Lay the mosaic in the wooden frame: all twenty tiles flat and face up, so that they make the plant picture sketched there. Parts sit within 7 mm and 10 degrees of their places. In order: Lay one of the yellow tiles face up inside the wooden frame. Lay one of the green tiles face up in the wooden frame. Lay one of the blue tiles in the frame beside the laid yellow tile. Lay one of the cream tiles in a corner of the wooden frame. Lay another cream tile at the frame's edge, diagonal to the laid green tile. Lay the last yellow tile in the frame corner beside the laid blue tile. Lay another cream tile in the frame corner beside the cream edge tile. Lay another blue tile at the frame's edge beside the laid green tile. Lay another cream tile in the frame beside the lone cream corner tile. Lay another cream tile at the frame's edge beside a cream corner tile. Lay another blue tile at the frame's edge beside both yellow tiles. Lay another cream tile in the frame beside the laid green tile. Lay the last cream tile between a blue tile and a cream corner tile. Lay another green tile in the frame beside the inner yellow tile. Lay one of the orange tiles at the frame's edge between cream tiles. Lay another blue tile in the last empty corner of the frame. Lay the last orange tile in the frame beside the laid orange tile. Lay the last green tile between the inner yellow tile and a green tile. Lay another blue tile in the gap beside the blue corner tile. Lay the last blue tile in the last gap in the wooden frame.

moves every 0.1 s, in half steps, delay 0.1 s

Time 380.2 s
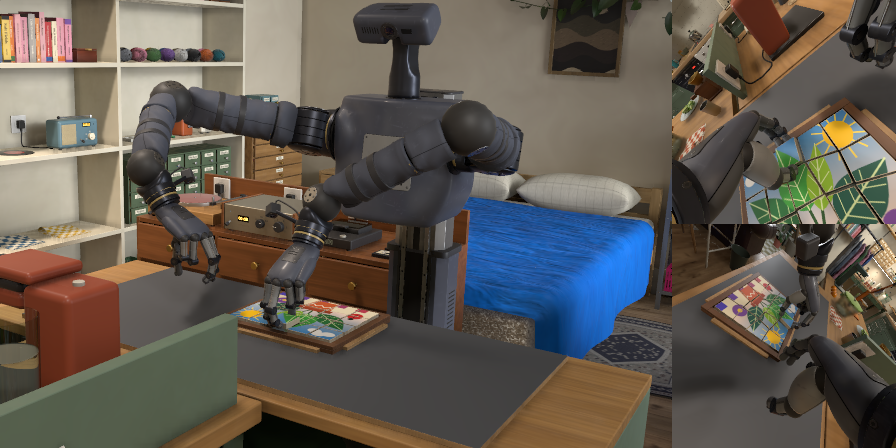C512 R435611631501600500586500449060t515509624i524584625m506584625r490540566l479539560e408536714 L481624609502600507552493585036t515479624i524428625m506428625r490458556l478459552e559534600

hold
hold
L500502500t501492499i499504499m500503499r500499500
Lt501500500i500501500m500501500r500500499
Lt500502500i500498500m500498500r500501500
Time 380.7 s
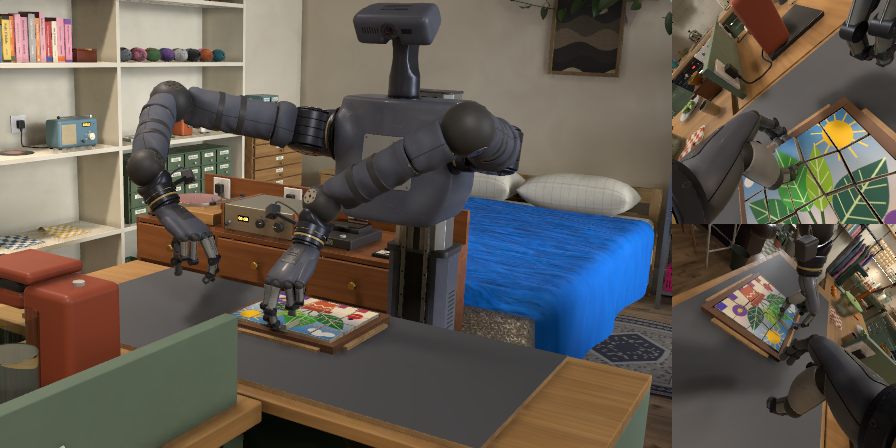C512 R435611631501600500586499449060t515509624i524584625m506584625r490540566l479539560e408536714 L481625609502600507552493585037t515479624i523428625m506428625r490458556l478459552e558534600

Lt500503500i500497500m500497500r500501500
L500498500t500503500i500496500m500496500
L500494500t500507500i500492500m500492500r500500502l500501502
L502482500t500508500i500490500m500491500r500501504l500501504
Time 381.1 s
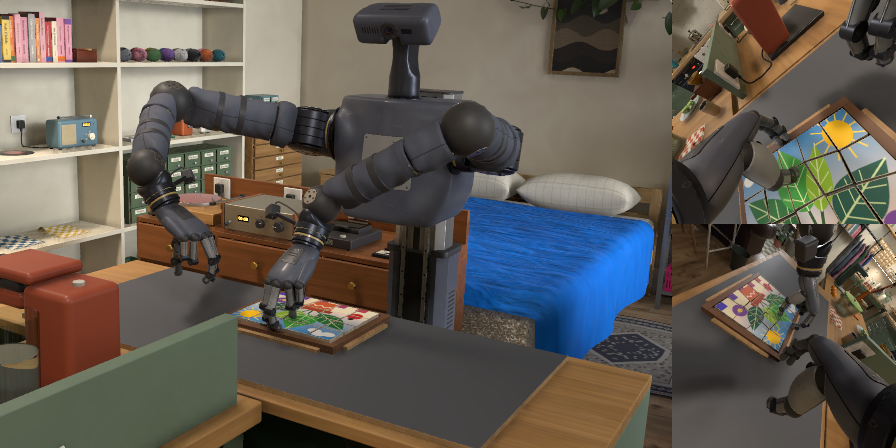C512 R435611631501600500586500449060t515509624i524584625m506584625r490540566l479539560e408536714 L481624609502600507552493585044t515483624i524424626m506424625r490459556l478459552e558535600

L504474501i500493500l500501503
L515478497500502502500r500501506l501501505
L533484491500504502500l501501504e534482495
L561484482498510502500t500501500r500500504l501501504e566476489
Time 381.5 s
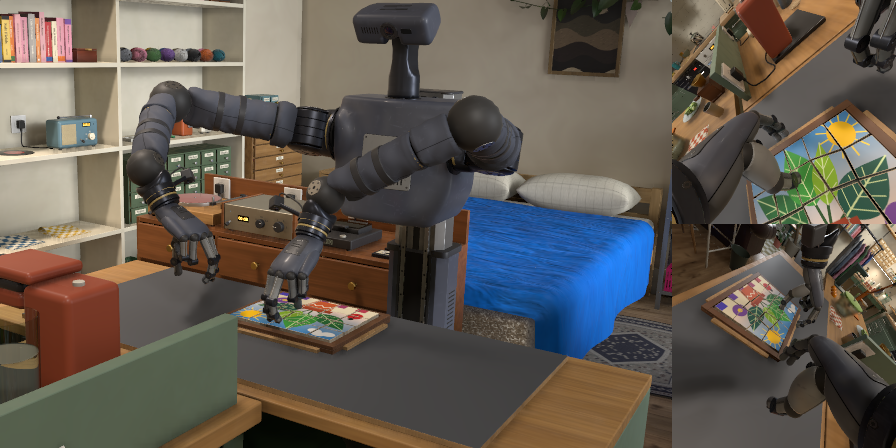C512 R435611631501600500586499449060t515509624i524584625m506584625r490540566l479539560e408536714 L483620608501600507553493584059t515490624i524416626m506416625r490460562l478461557e561532600

L587482474496516501500e599478486
R502498500500500502500 L604480471496520501500r500500502l500500501e625482490
L609480470498520502500e646506494
L606480472498520502500e656530505
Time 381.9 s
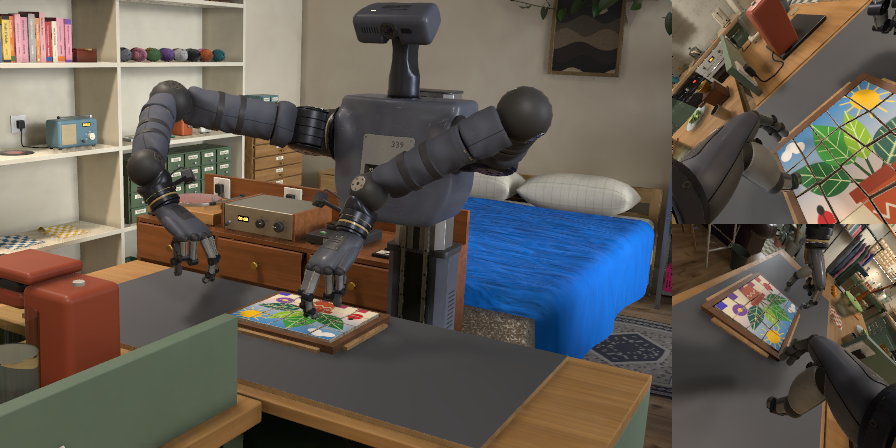C512 R435611631500600500586500449060t515509624i524584625m506584625r490540566l479539560e408536714 L502616602501600504563496577060t515491624i524416626m506416625r490460566l479461559e581527598

L604482471496518501500e657544519
L594484473496516501500e640540532
L580486478498514502500e616536539
R500500500 L554490485498510500500e577528531
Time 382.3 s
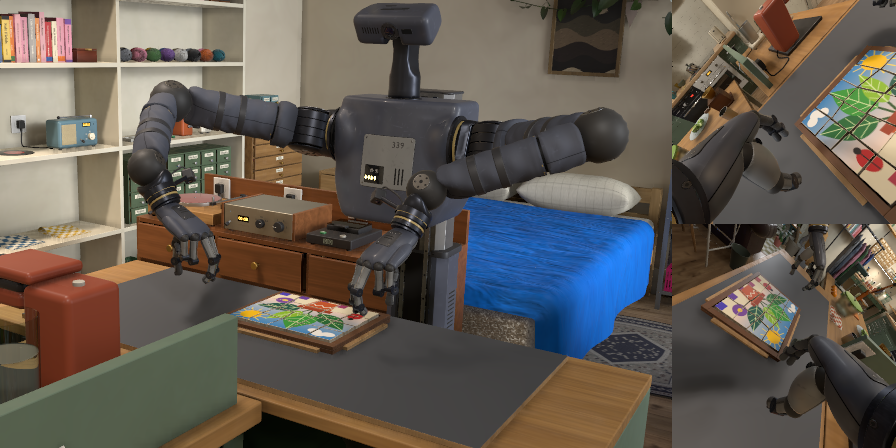C512 R436611631500600500586500449060t515509624i524584625m506584625r490540566l479539560e408536714 L524612596500600501573500568060t515491624i524416626m506416625r490460566l478461560e615535602

L531496490498506500500e543518519
L511500496e519508508
Le500502502
hold
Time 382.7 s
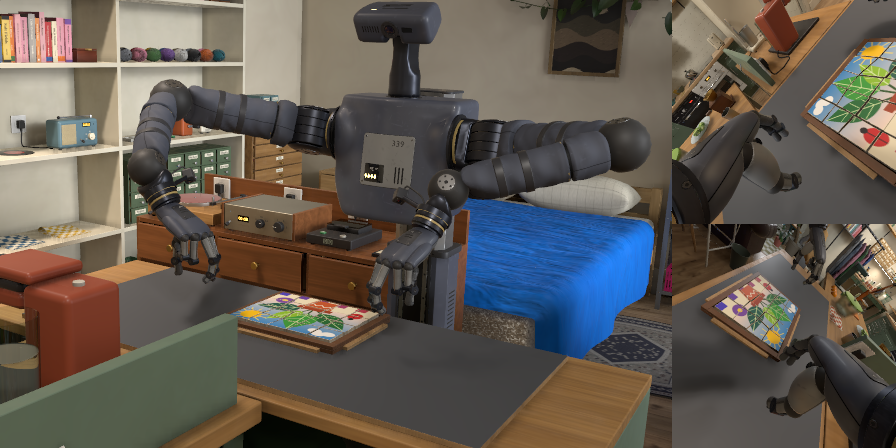C512 R435611631500600500586500449060t515509624i524584625m506584625r490540566l479539560e408535714 L530611594499600500576501565060t515491624i524416626m506416625r490460566l478461560e627540606

L500498500
hold
hold
hold
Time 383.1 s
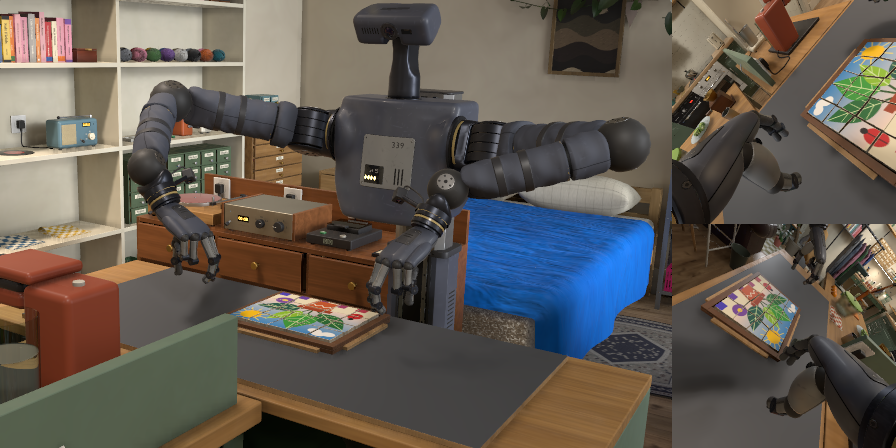C512 R436611631500600500586500449060t515509624i524584625m506584625r490540566l479539560e408536714 L530611594499600500576501565060t515491624i524416626m506416625r490460566l478461560e627539607

hold
hold
hold
hold
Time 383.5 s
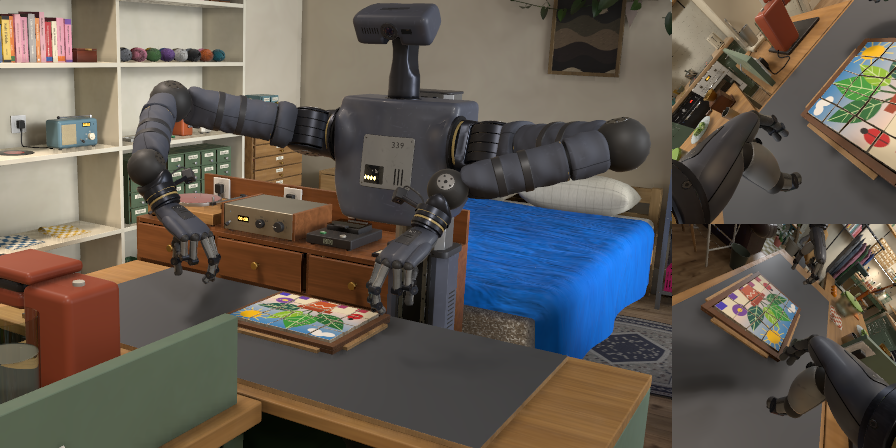C512 R435611631500600500586500449060t515509624i524584625m506584625r490540566l479539560e408536714 L530611594499600500576500565060t515491624i524416626m506416625r490460566l478461560e627539607

hold
hold
hold
hold
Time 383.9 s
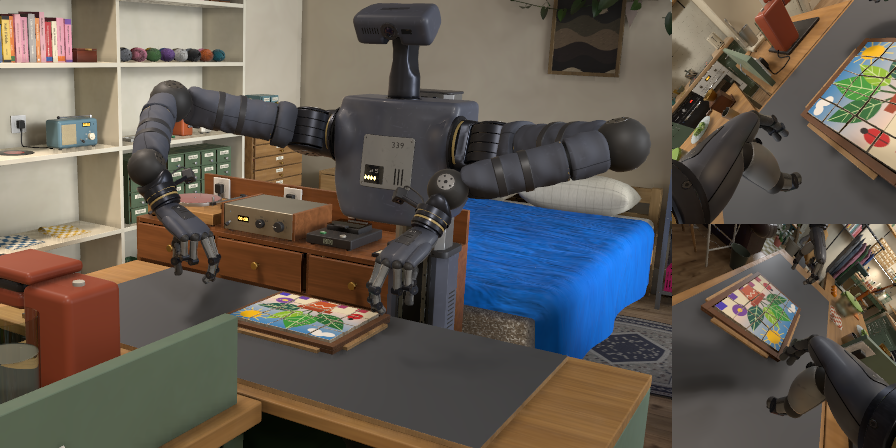C512 R435611631500600500586500449060t515509624i524584625m506584625r490540566l479539560e408536714 L530611594499600500576500565060t515491624i524416626m506416625r490460566l478461560e627539607

done
